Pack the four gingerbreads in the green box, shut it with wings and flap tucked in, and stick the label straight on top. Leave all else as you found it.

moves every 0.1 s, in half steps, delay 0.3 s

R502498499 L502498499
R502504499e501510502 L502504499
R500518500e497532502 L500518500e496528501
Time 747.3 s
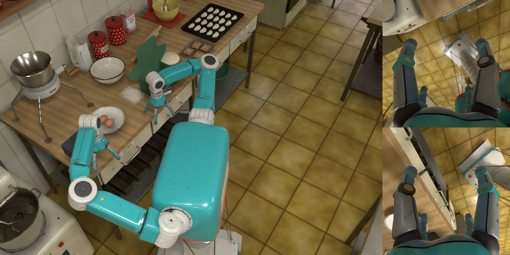C550 R447832558500600500478500402126t500427623i572500623m500572623r428500623e511788592 L391810474501600500522500598126t500573623i573500623m500427623r427500623e395766403

R500534500e494554505 L500534500e492548503
R500542500e495562504 L500544500e491554501
R500542500e495562504 L500542500e491552501
R503534500e495556504 L502534499e493546500
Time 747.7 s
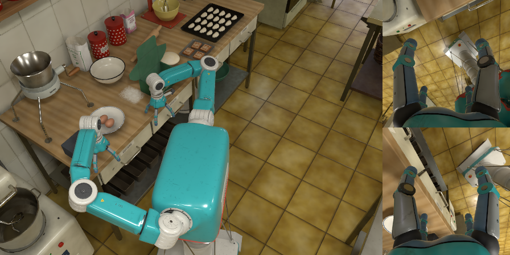C550 R447835558500600500478500402126t500427623i572500623m500572623r428500623e510791592 L391813474501600500521500598126t500573623i573500623m500427623r427500623e394769403

R503520500e497540502 L504520499e496530501
Re498518501 Le498514501
hold
hold
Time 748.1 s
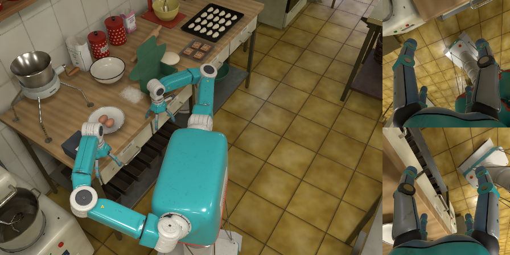C550 R447844558500600500478500402126t500427623i572500623m500572623r428500623e509806593 L391822474501600500522500598126t500573623i573500623m500427623r427500623e392781403

hold
L500498500
R502498499
hold
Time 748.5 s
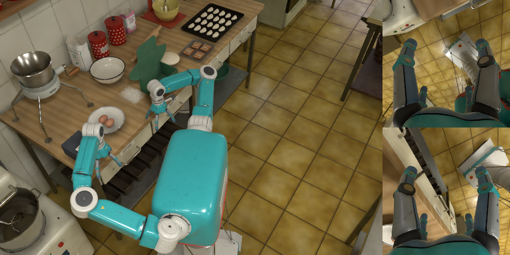C550 R447844558500600500478500402126t500427623i572500623m500572623r428500623e509806593 L391822474501600500521500598126t500573623i573500623m500427623r427500623e392782403

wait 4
B500500499
B500500496
B500500490
B500500482
B500499476
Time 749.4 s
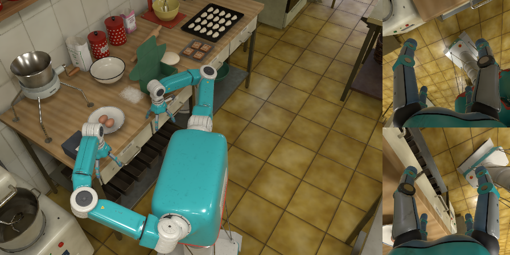C550 R447844558500600500478500402126t500427623i572500623m500572623r428500623e509806593 L391822474501600500522500598126t500573623i573500623m500427623r427500623e392782403

L504498502 B500499471
R503498500 B500498467
B500497462
B500496457
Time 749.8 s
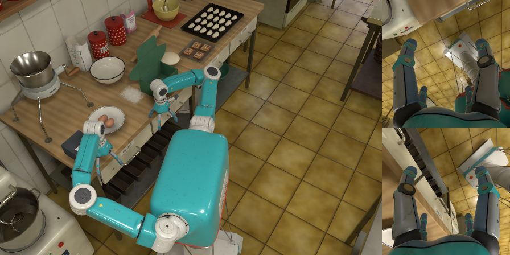C550 R452844559500600500474500403126t500427623i572500623m500572623r428500623e515806592 L392822478501600500526500597126t500573623i573500623m500427623r427500623e390782407

B500494453
B500493448
B500491445
B500490441
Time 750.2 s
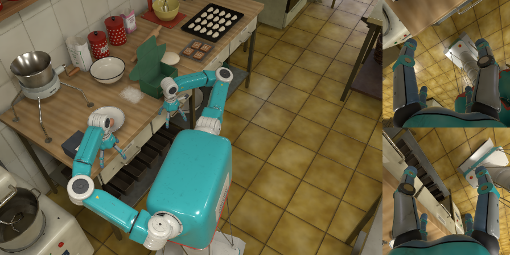C550 R467844562500600500462500408126t500427623i572500623m500572623r428500623e536807585 L397822489501600499538500593126t500573623i573500623m500427623r427500623e385782421

B499488439
R503498500 B499486436
L501498502 B499484431
B499481428
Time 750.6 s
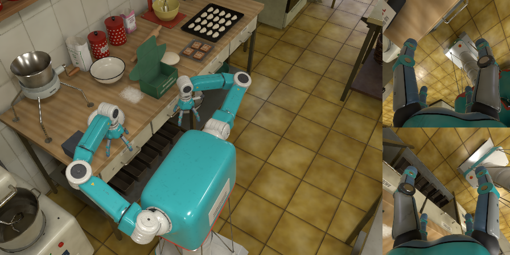C550 R487844563500600500446500416126t500427623i572500623m500572623r428500623e559807573 L405822504501600499554500584126t500573623i573500623m500427623r427500623e381782439

B499479428
B500476424
B501473422
B502471424
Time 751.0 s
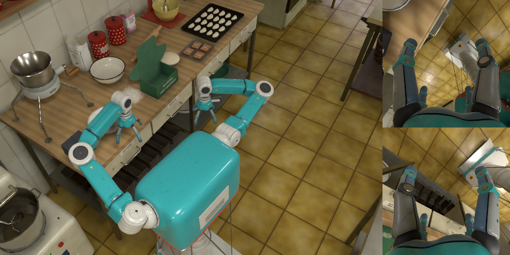C550 R511844560500600500429500429126t500427623i572500623m500572623r428500623e585807553 L418822519501600499571500571126t500573623i573500623m500427623r427500623e382782462

B502469420
L503496498 B504467417
R503498500 B505464418
B506462425
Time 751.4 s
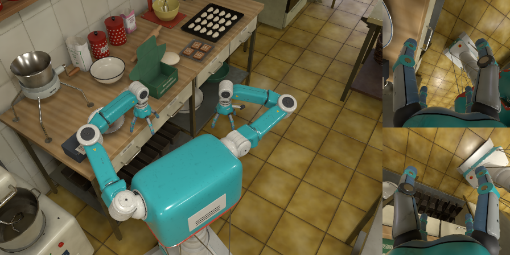C550 R537844549500600500414500448126t500427623i572500623m500572623r428500623e607807525 L437822533500600499586500552126t500573623i573500623m500427623r427500623e387782486

B506460431
B506457436
B505455439
R500498500 B505453439
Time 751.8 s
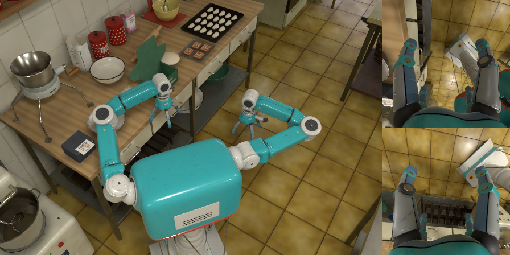C550 R562844531500600500403500475126t500427623i572500623m500572623r428500623e623807489 L462822543500600499597500526126t500573623i573500623m500427623r427500623e401782513

B505450442
B504448443
B503446444
B503444450
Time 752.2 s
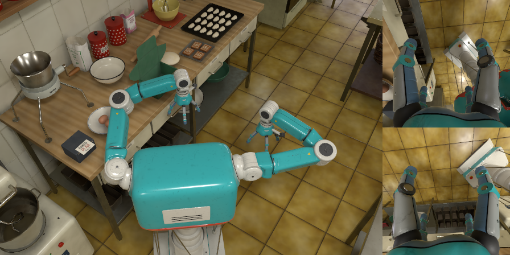C550 R579844512500600500400500499126t500427623i572500623m500572623r428500623e627807457 L484822548500600499600500502126t500573623i573500623m500427623r427500623e418782533

B503441455
B502440456
B501438459
B501435465
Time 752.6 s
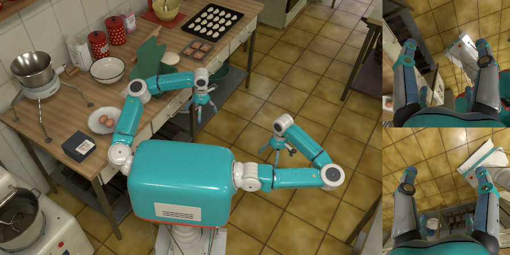C550 R590844493500600500402500520126t500427623i572500623m500572623r428500623e625807429 L505822548500600499598500480126t500573623i573500623m500427623r427500623e436782548

B500433470
R501498502 B500432474
B500430479
B499429483
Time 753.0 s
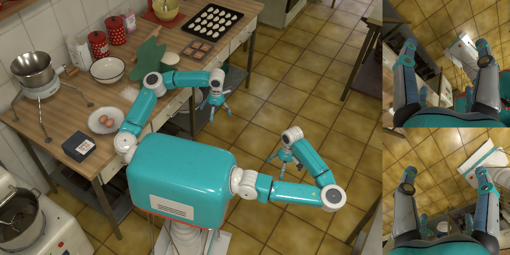C550 R595844476500600500407500537126t500427623i572500623m500572623r428500623e618807407 L522822546499600499593500463126t500573623i573500623m500427623r427500623e453782557

B498428489
B498426495
B497425501
R500498500 B496424506
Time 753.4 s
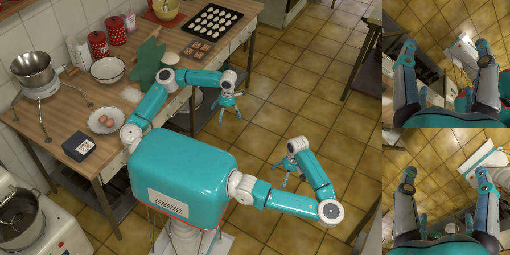C550 R597844466500600500412500547126t500427623i572500623m500572623r428500623e614807397 L532822543499600499588500453126t500573623i573500623m500427623r427500623e463782561

L497496500 B496424505
L496496498
B499424499
B508424505
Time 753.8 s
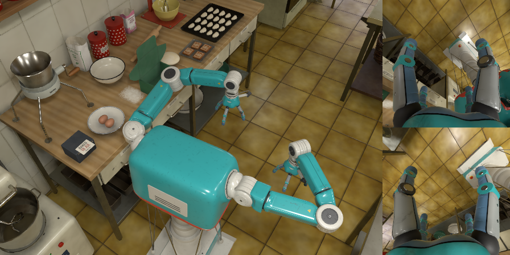C550 R598844464500600500413500550126t500427623i572500623m500572623r428500623e612807394 L534822543499600499587500451126t500573623i573500623m500427623r427500623e467782563

B518424514
R502500506 B526425519
B533426521
B541427522
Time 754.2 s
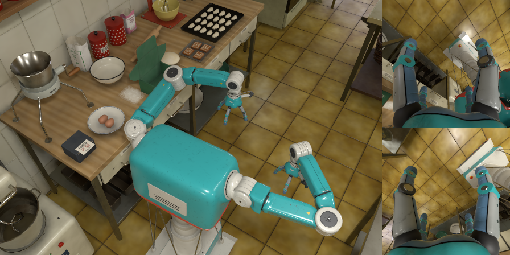C550 R599844461500600500415500553126t500427623i572500623m500572623r428500623e611807392 L539822542499600500585500447126t500573623i573500623m500427623r427500623e472782566

B548428522
B554429522
B559430522
B563431522
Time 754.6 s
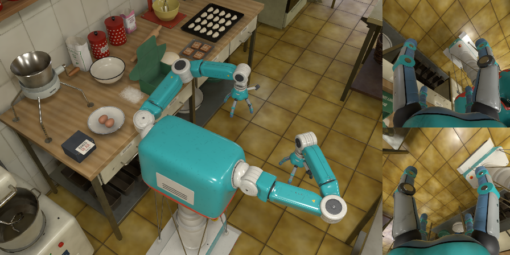C550 R610844477500600500416500554126t500427623i572500623m500572623r428500623e623807410 L550822558499600499584500446126t500573623i573500623m500427623r427500623e485782585

B565432523
B566433523
B565434523
L497498500 B563436523
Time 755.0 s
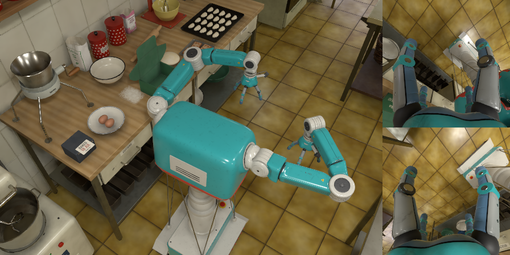C550 R625844501500600500416500554126t500427623i572500623m500572623r428500623e638807434 L565822582499600499584500446126t500573623i573500623m500427623r427500623e500782609

B560437523
B556438523
B551439523
B544439523
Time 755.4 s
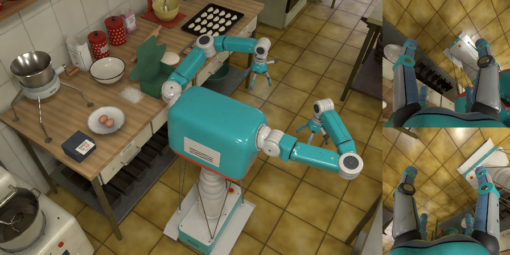C550 R639844523500600500416500554126t500427623i572500623m500572623r428500623e650807453 L579822604499600499584500446126t500573623i573500623m500427623r427500623e512782628

B536440523
B529440523
B520441523
B511441524
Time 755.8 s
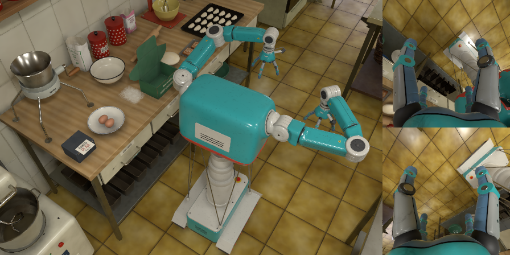C550 R653844545500600499416500554126t500427623i572500623m500572623r428500623e665807476 L593823627499600499584500446126t500573623i573500623m500427623r427500623e527782651

hold
hold
hold
hold
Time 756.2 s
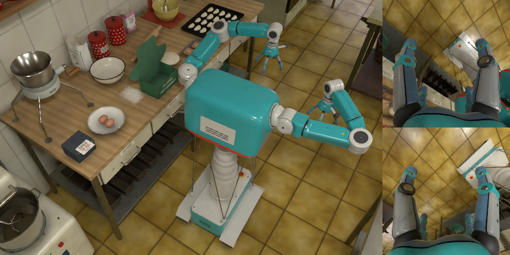C550 R657844552500600499416500554126t500427623i572500623m500572623r428500623e671807485 L597822634499600499584500446126t500573623i573500623m500427623r427500623e528782656

L502496493
hold
hold
L498498501
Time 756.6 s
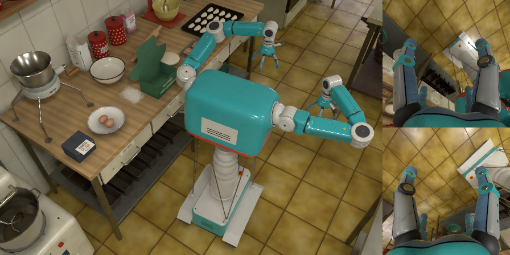C550 R657844557500600499413500550126t500427623i572500623m500572623r428500623e672807487 L594822636499600499587500450126t500573623i573500623m500427623r427500623e525782656

hold
hold
B501500499
B501500505
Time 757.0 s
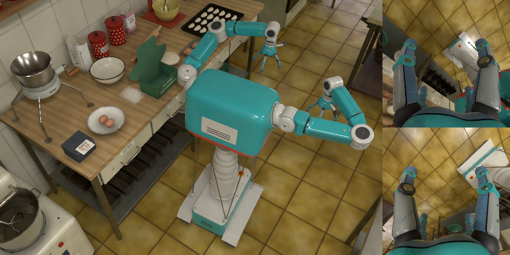C550 R658844558500600500413500549126t500427623i572500623m500572623r428500623e672807488 L594822636499600499587500451126t500573623i573500623m500427623r427500623e526782656

B498499509
B496499513
B497499525
R500498503 L498500504 B498499534
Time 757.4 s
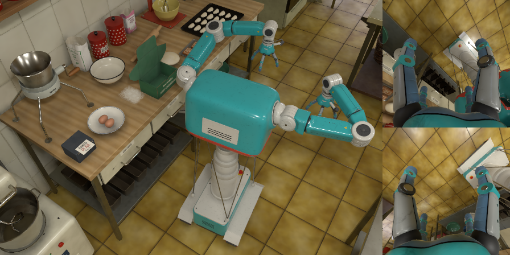C550 R658844562500600499412501548126t500427623i572500623m500572623r428500623e674807492 L592823639499600498588500452126t500573623i573500623m500427623r427500623e524782656

B500500542
R500498500 B501501546
L499496498 B501502550
B502504555
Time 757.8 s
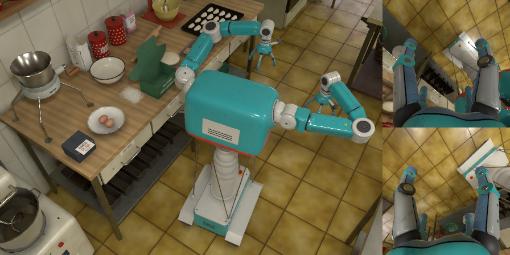C550 R657844566500600500410500543126t500427623i572500623m500572623r428500623e677807498 L587822640499600499590500457126t500573623i573500623m500427623r427500623e518782655

B503505560
B503507563
R498498501 L498498501 B503509567
B503510570
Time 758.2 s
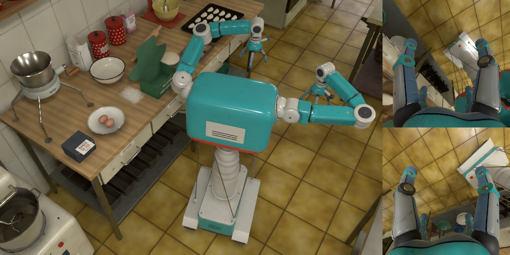C550 R654844587500600500404500527126t500427623i572500623m500572623r428500623e686806527 L573822647500600499596500473126t500573623i573500623m500427623r427500623e500782650

B503512572
B503515574
B504517576
B505520578
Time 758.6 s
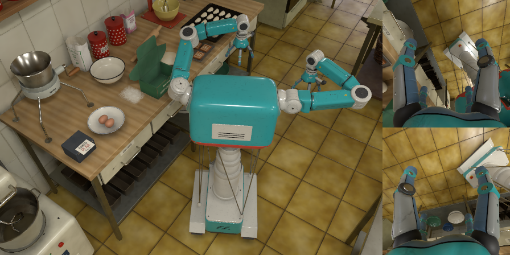C550 R646844612500600500400500507126t500427623i572500623m500572623r428500623e690806560 L554822654500600499600500494126t500573623i573500623m500427623r427500623e481782640

B505522577
B505524572
L500498497 B505527571
B504530570
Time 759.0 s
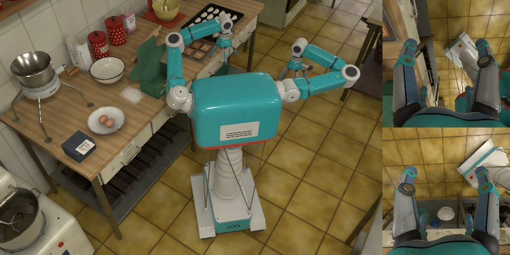C550 R631844635500600500401500484126t500427623i572500623m500572623r428500623e687806591 L532822656500600499599500516126t500573623i573500623m500427623r427500623e467782629

B504532567
B504535564
B504538559
B503540557
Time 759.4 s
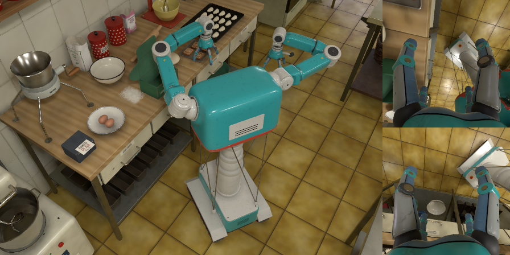C550 R605844662501600500410500456126t500427623i572500623m500572623r428500623e668806640 L504822653500600499590500544126t500573623i573500623m500427623r427500623e448782606

B502543553
B502545549
B501548545
R499498498 B501550542
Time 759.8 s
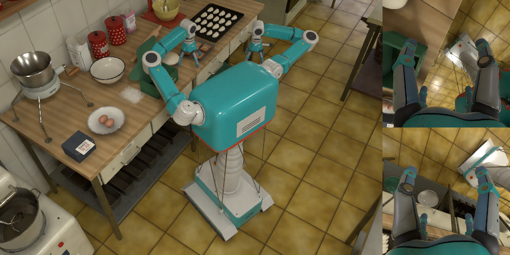C550 R578844678500600500423500436126t500427623i572500623m500572623r428500623e646806671 L482822646501600499577500564126t500573623i573500623m500427623r427500623e439782587

B500552536
R502498499 B500554531
B499556526
B498558520
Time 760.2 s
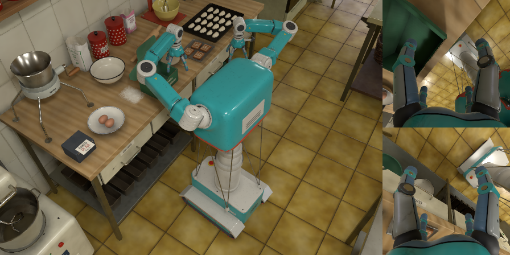C550 R554844687500600500437500423126t500427623i572500623m500572623r428500623e622805692 L466822636501600499563500577126t500573623i573500623m500427623r427500623e435782571

B498559517
B498560522
B498561522
B499561523
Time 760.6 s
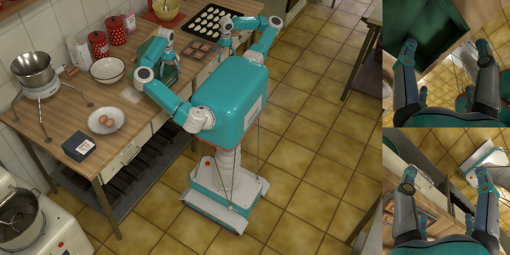C550 R541844689501600500444500417126t500427623i572500623m500572623r428500623e612806699 L458823631501600499556500583126t500573623i573500623m500427623r427500623e434782565

B500561524
hold
hold
R506496498
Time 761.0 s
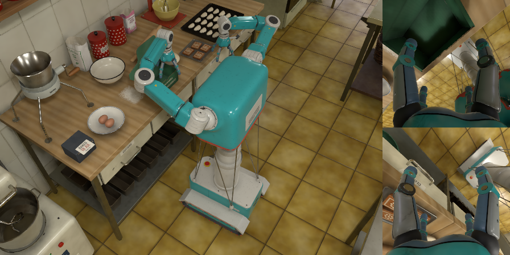C550 R537844689500600500448500415126t500427623i572500623m500572623r428500623e607806703 L457822628501600499552500585126t500573623i573500623m500427623r427500623e435782561

hold
L500498500
hold
hold
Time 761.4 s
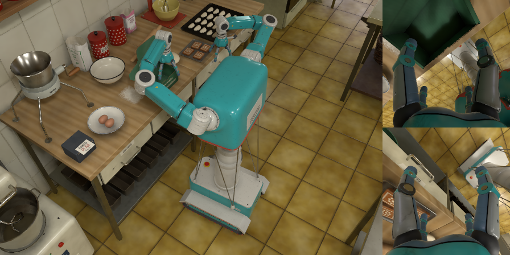C550 R535844689500600500449500414126t500427623i572500623m500572623r428500623e605806704 L456822626501600499551500586126t500573623i573500623m500427623r427500623e435782559

hold
hold
hold
R495494506499494498500t500507500i493500500m500493500r507500500 L499496488 B500500499
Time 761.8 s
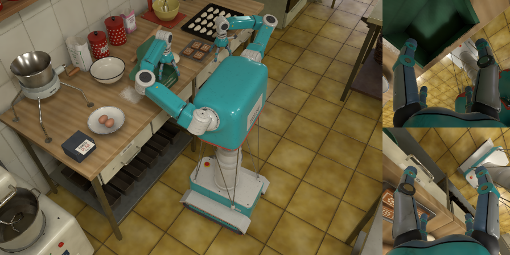C550 R535844689500600500449500414126t500427623i572500623m500572623r428500623e605806704 L456822626501600499550500586126t500573623i573500623m500427623r427500623e435782558

R485490516498490497500t500512500i488500500m500488500r512500500 L492496479
R482486516499488498500t500511500i489500500m500489500r511500500 L486496471
R485490521498490497500t500509499i490500499m500490499r510500499 L494502485500504500500
R489492523498490497500t500506500i489500500m500490500r510500500e490484503 L493500488
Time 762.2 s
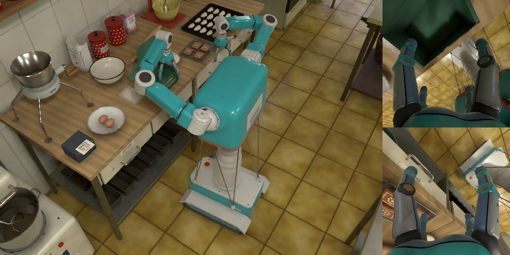C550 R534844690501600500452500412126t500429623i571500623m500571624r429500624e603805704 L456822624501600499550500587126t500573623i573500623m500427623r427500623e436782556

R487488517499488498500t500505500i490500500m500490500r510500500e482486506 L494494475
R479486518499486498500t500505500i495500500m500495500r505500500e474496512 L489494468500498500500
R468486528498484497500t500506500i497500500m500496500r504500500e455530523 L482498466
R455480543495474494500t500501501i492500500m500492500r508500500e429560535 L475498452
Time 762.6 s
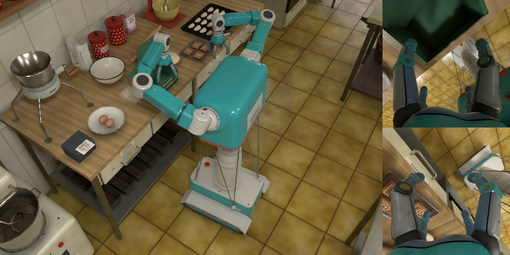C550 R531842694504600498458500409101t500442623i557500623m500557623r443500623e601798704 L454823621501600499551500586126t500573623i573500623m500427623r427500623e433782553

R443474551496466491500t500496500i499500500m500499500r501500500e404562535 L470498435
R433472554496460491500t500502500e400522526 L465496424500498500500
R424476555495456489500t500513499i486500498m500486498r514500498e405480515 L462498421e484502457
R416482551496458495500t500505500i501500500m500501500r499500500e411460508 L463496418e479506416
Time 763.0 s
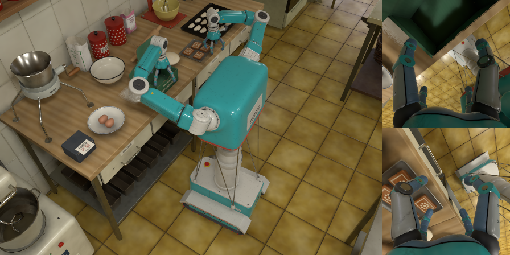C550 R523838702508600496475498403087t500447624i548500623m500548623r452500623e585807711 L449822611501600500551500586126t500573623i573500623m500427623r427500623e426783542

R400498536503464510500e427464501 L460498411e491502447
R393516519505470524500e437488499 L456498406e488510402
R402538512505478524500e447512499 L456498406e496504396
R423554509504486519500 L457496407e503506399
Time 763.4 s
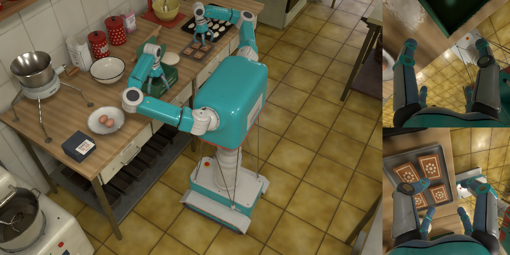C550 R506835714515599495505495400077t500453623i543500623m500543623r457500623e566801713 L440822594501600499550500587126t500573623i573500623m500427623r427500623e421784524

R445562510 L458496409e509508404
R467556509 L465498422
R486528505 L482498459
R498506501501500502500 L497496490
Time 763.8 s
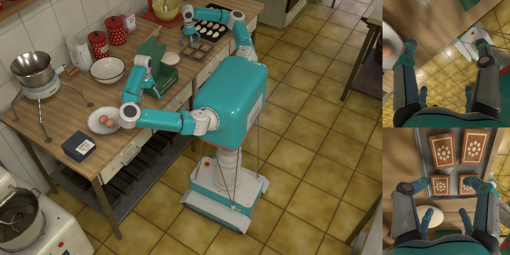C550 R486844717501600500520499402085t500451624i549500623m500549623r451500623e555805712 L430822574501600500550500587126t500573623i573500623m500427623r427500623e422786501

hold
R502498499
hold
L502498499
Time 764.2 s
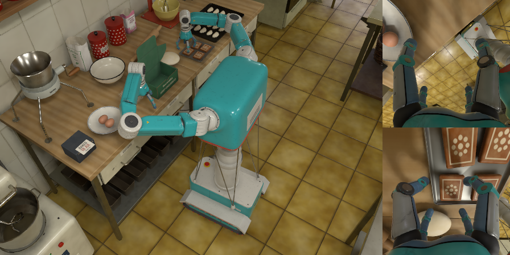C550 R483850718500600500520500402085t500451624i549500623m500549623r451500623e554807712 L427822566501600500550500586126t500573623i573500623m500427623r427500623e423786496

R503496498 L502496499
R503494498
hold
hold
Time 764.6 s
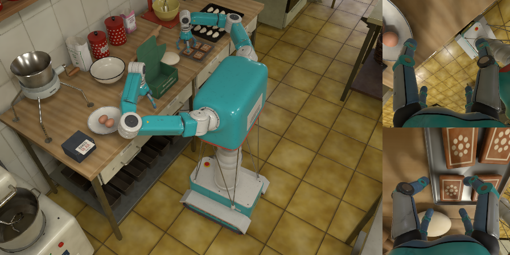C550 R483850718500600500520500402085t500451624i549500623m500549623r451500623e554807712 L427822566501600499550500587126t500573623i573500623m500427623r427500623e423786496

L502496499
R502498499
R510510493500498500500
R521524487
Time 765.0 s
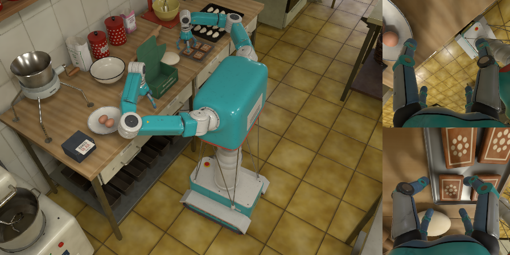C550 R483849718500600500520500402085t500451624i549500623m500549623r451500623e554807712 L427822566501600499550500587126t500573623i573500623m500427623r427500623e423786496

R520520490 L503498500
R511506495
hold
hold
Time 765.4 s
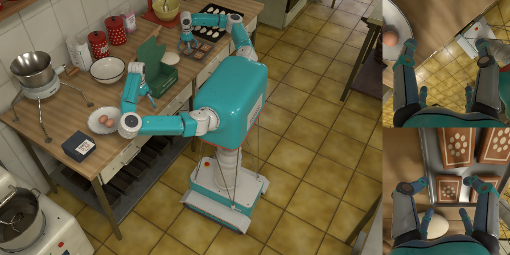C550 R485852717500600500521500402085t500451624i549500623m500549623r451500623e556808713 L427822566501600499550500587126t500573623i573500623m500427623r427500623e423786496

R502514499t500501500i498500500m500498500r502500500
R502530499t500510500i490500500m500490500r510500500
R502524499t500511500i489500500m500489500r511500500
Rt500510500i488500500m500488500r512500500
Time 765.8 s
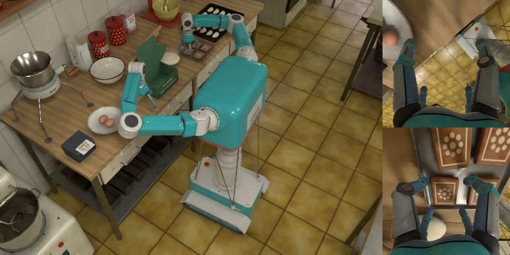C550 R486854716500600500521500402085t500451624i549500623m500549623r451500623e558808713 L427822566501600499550500587126t500573623i573500623m500427623r427500623e423786496

Rt500500499i499500500m500495500r501500500
Rt500504499i493500499m500495499r506500499
Rt500508498i488500498m500491498r512500498
R500496500t500511498i484500497m500488497r515500497
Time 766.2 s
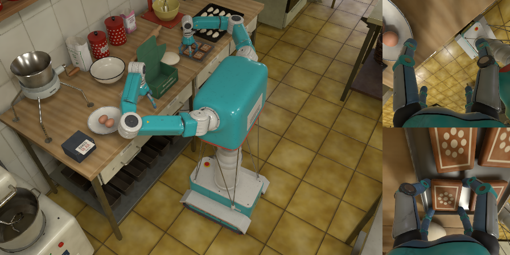C550 R486858716500600500521500402073t500456624i545500624m500542624r455500624e558810713 L427822566501600499550500587126t500573623i573500623m500427623r427500623e423786496

R499476498i485500498
R499450496
R498422494i486499498r514499498
R497408490i486499498m500492499r512499499
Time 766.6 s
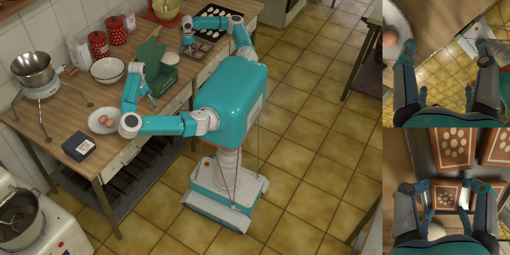C550 R486858716501600500521500402070t500456623i544500623m500540623r457500623e558810713 L427822566501600499550500587126t500573623i573500623m500427623r427500623e423786496

R491406474i486499498m500499500r507499499
R487418452t500511499i485498498r506498500e478454494 Le500502500
R480448415500504500500i486498498m501499500r507498499e474460492
R475478384500506500500i486497498m501498500r508497499e460478489 L502496499
